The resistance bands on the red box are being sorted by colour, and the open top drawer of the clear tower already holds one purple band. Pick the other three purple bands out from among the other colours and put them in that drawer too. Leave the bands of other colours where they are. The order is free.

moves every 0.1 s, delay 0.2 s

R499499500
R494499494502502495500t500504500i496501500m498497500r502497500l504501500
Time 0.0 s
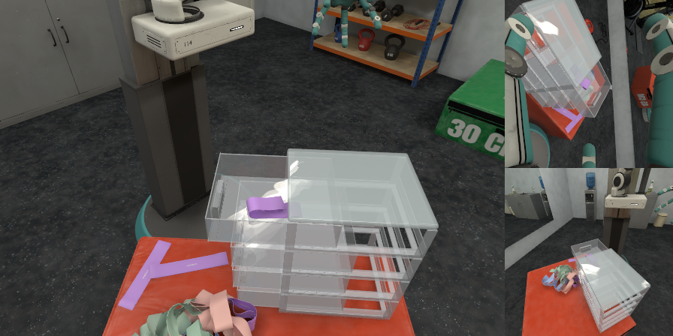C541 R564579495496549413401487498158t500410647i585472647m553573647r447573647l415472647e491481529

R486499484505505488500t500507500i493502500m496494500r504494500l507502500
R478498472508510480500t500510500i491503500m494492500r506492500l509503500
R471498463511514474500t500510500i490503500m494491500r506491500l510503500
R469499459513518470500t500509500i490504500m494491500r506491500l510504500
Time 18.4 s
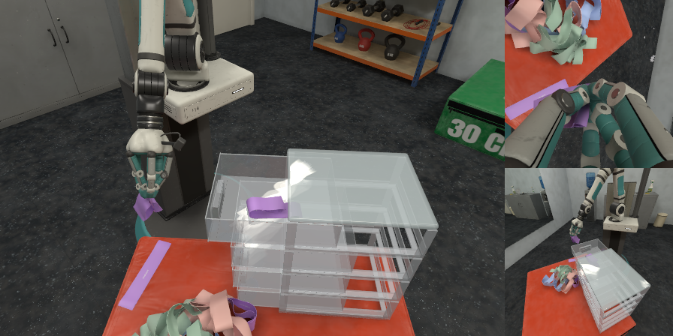C541 R437642396494581442401490496002t500492649i510495647m504506650r495511649l489494646e444521506

R505447488502502505500
R515449491
R528458496501500499500
R540469502500498496500
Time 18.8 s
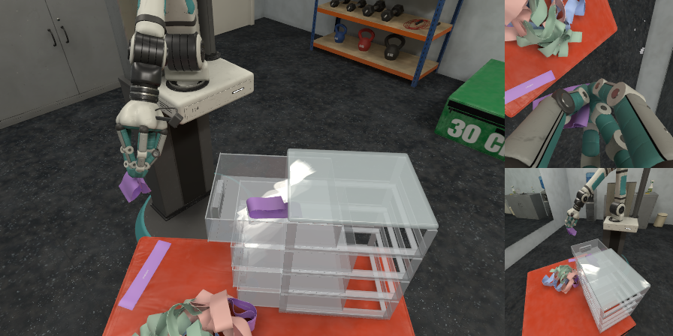C541 R439620391487582444401484498002t500492649i510495647m504506650r496511649l489494646e444520515

R548483507500496493500
R551493511499495490500
R552503513499494489500
R552507514499493489500
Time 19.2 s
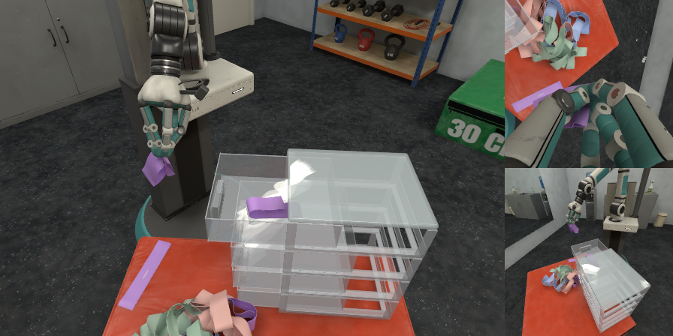C541 R459611394497582444400493494002t500492649i510495647m504506650r496511649l489494646e444520521

R552510515500493489500
R552510515501493490500
R550514514502494491500
R547520513503494491500
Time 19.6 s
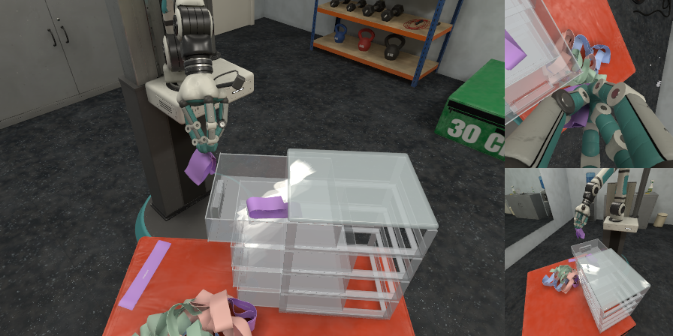C541 R484615401516582444402508483002t500492649i510495647m504506650r496511649l489493646e442520523

R537530510504495494500
R525539507506497497500
R514545503507498500500
R505545501507499502500
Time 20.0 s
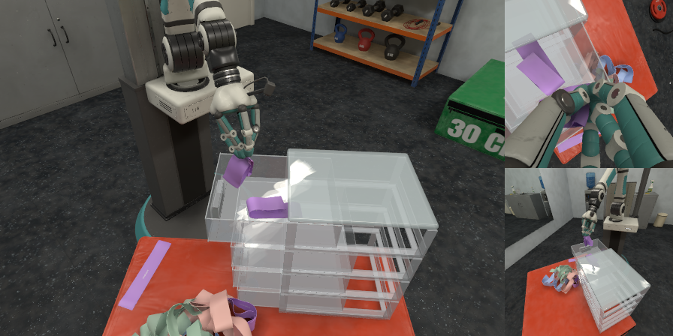C541 R498626405524583450403516479001t500492649i510495647m504506650r496511649l489494646e445520514

R500542500507500502500
R499538500506500502500
R499534500505500502500
R500530501504500502500
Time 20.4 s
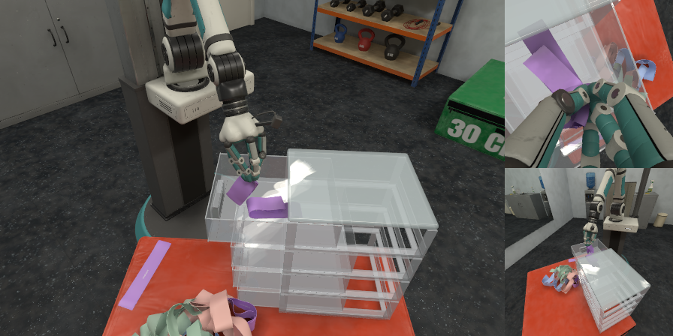C541 R499646405521589460403514481001t500492649i510495647m504506650r496511649l489494646e452522500

R500526500503500501500
R500522500502499501500
R499514500
R499505501501500500500
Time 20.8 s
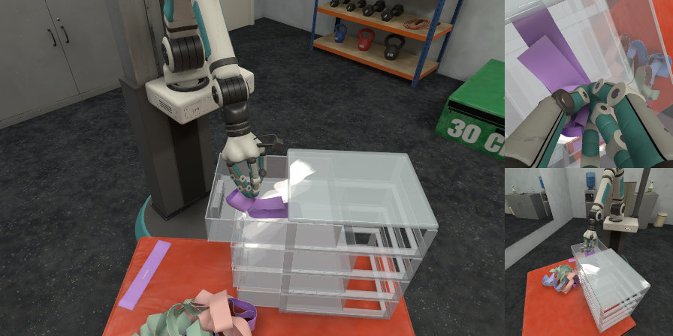C541 R499657405519591463403512481001t500492649i510495647m504506650r496511649l489494646e457525491

hold
hold
Rt500531478r521467468
Rt500520486i474510479m482475480r515474477l522511482
Rt500494497i505500497m497495494r496501496l492500498
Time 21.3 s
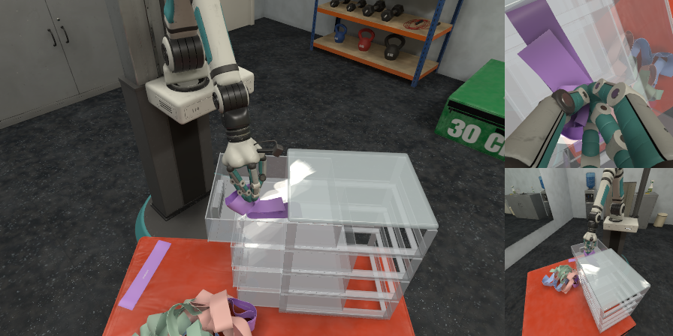C541 R499658406519591464403512481001t500492649i510495647m504506650r496511648l489494646e457525490

Rt500465500i534491501m516521500r474531500l465492502
Rt500450498i548487499m530542498r470538499l459490501
Rt500457499i546487500m531544497r470539498l454488500
Rt500475497i526492498m519528497r483522497l473492498
Ri510497499m510515496r494508498l488497499
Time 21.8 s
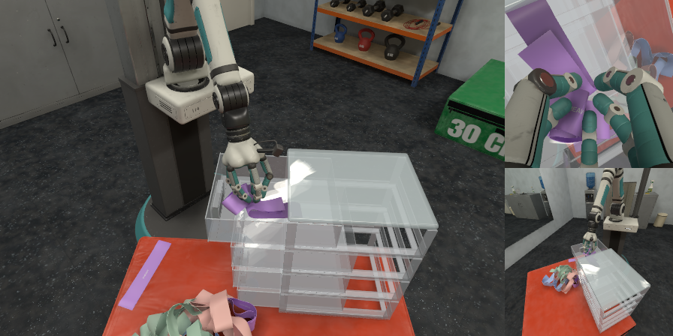C541 R499658406519591464403513481066t500454649i541486648m520527650r474537649l459486648e457525490

Ri502500500m504506499r500501500l499499500
R499493500t500499500r501499501
R499485500
R499477501498500499500
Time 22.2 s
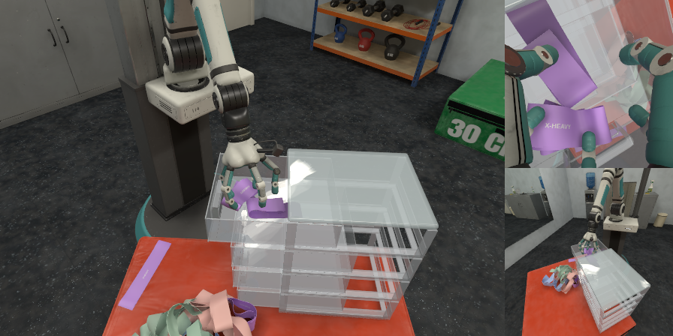C541 R499658406519591464403513481105t500439646i558481647m534548647r464550646l441481646e457525490

R498472502497500498500
R498469503495500497500
R497468504493500497500r500499500
R497472505492500497500
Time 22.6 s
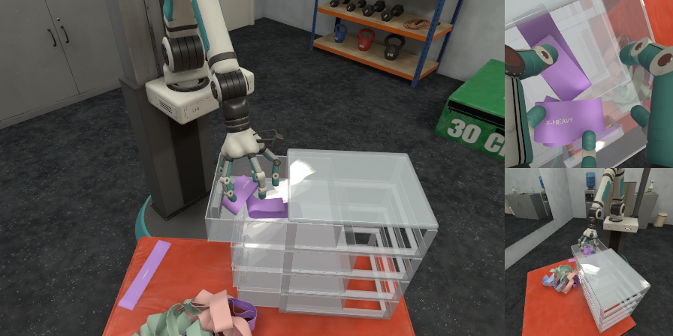C541 R499648406521590461403514481105t500439647i558481647m535549647r464550647l442481646e453522499

R498479504493500496500
R499488502496500497500
R499495501498500499500
R499499500
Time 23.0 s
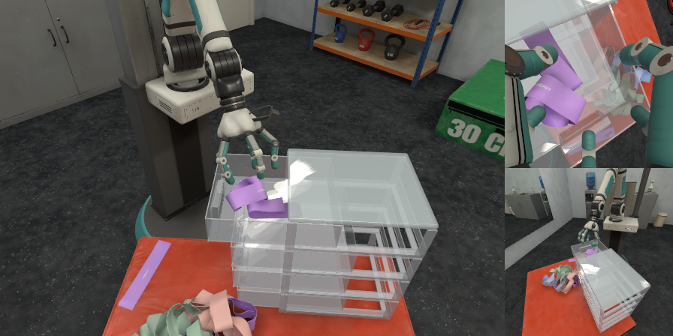C541 R498637407525584452404517479105t500439647i558481647m535549647r464549647l442481646e448520509

hold
hold
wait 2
R498500500
hold
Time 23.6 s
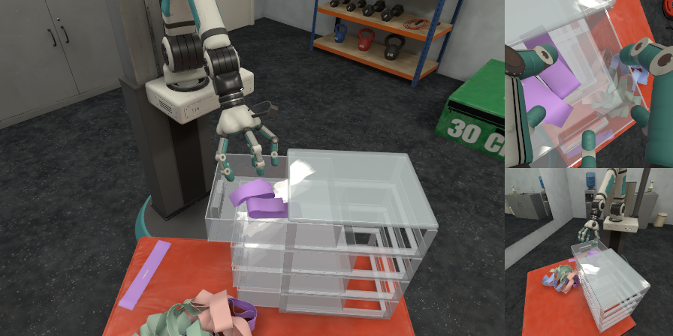C541 R498636407525584451404517479105t500439647i558481647m535549647r464549647l442481646e448520509

hold
Rt500504500i496501500m497496500r502497500l504501500
Rt500518501i490503501m494492501r508490500l510503501
Rt500508505i494502503m497495503r508490500l505502503
Rt500508505i494502503m497495503r507491500l505502503
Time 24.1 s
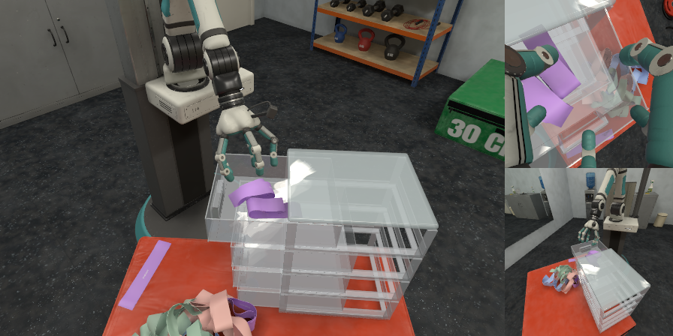C541 R498637407525584451404517479091t500448647i553483647m532544647r468544647l447483647e448520509

Rt500508503i494502502m497495502r507491499l506502502
Rt500511502i494502502m497495502l506502502
Rt500513501i494502502m496495502r503495500l506502502
Rt500513500i494502502m496495502l506502502
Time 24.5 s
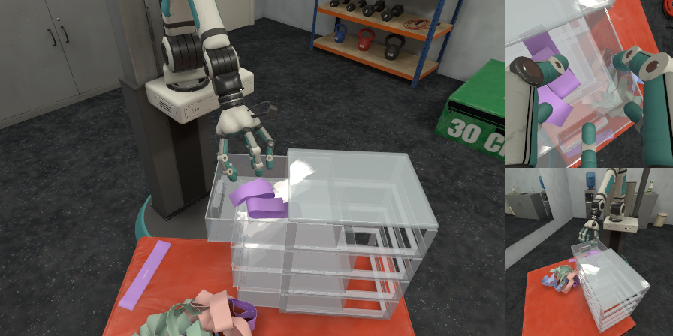C541 R498637407525584451404517479075t500457652i547485650m529540650r475535646l452484650e448520509

Rt500516499i494502502m496495502l506502502
Rt500517497i494502501m496495501l506502501
Rt500517496i494502501m496494501l506502501
Rt500516495i492502500m495493500l507502501
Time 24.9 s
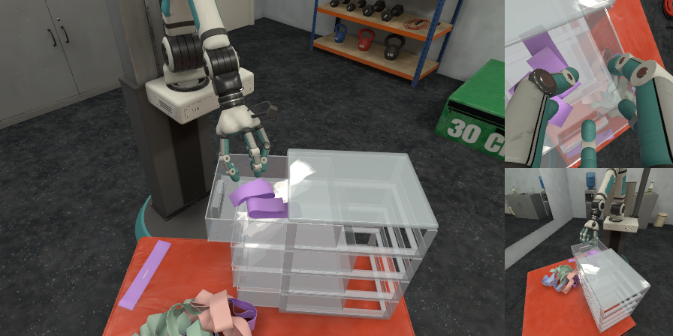C541 R498637407525584451404517479057t500474651i541487652m525535653r476533647l458486652e448520509

R500499498i492502500m494492500l507502501
R500499488501503498500i491503499m494492499l509503500
R500499476502506496500i491503499m494491498l510503499
R500498462503509493500i491503499m493491498l511504498
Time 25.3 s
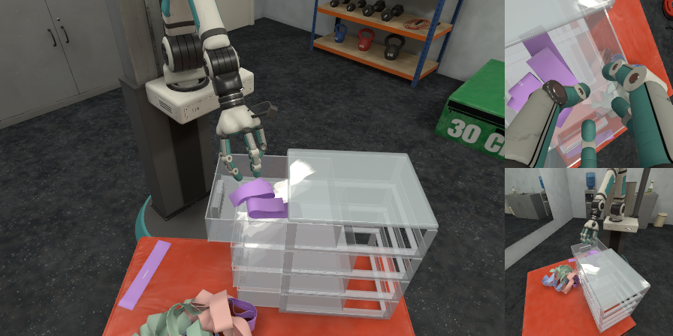C541 R498636404525584452403519482039t500490647i532490652m519526652r476533647l467489653e449520508

R501497453504511491500i491503498m494491497l511504497
R501498448504512490500i490503498m494491498l511504498
R501500447504511489500i490503497m494491497l510503497
R500505447504509488500i490503497m494492497l510503497
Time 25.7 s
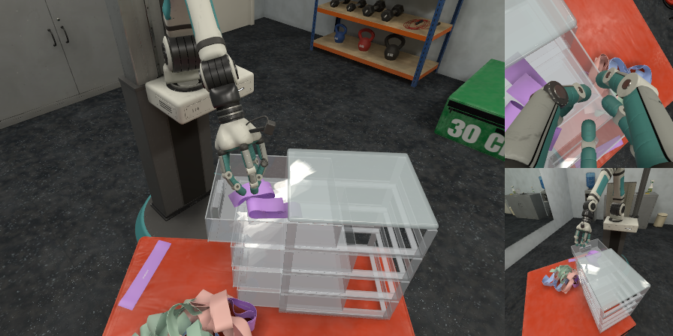C541 R499636387528583453405530497031t500490647i522493651m512517650r476533647l478493651e453523493

R499511449505507488500i490503497m495494497l509503497
R499521454506504489500
R499530460507501490500
R499539469507497491500
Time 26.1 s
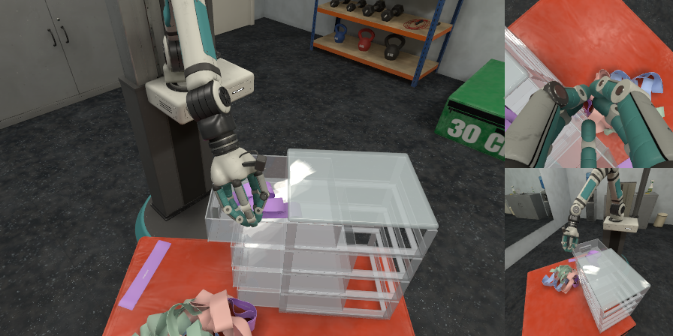C541 R500643363538582458412546511025t500490646i512496648m506509647r476533647l487496648e456532473

R498546480507493491500
R498551490507491492500
R498552498506490493500
R498552502505489493500
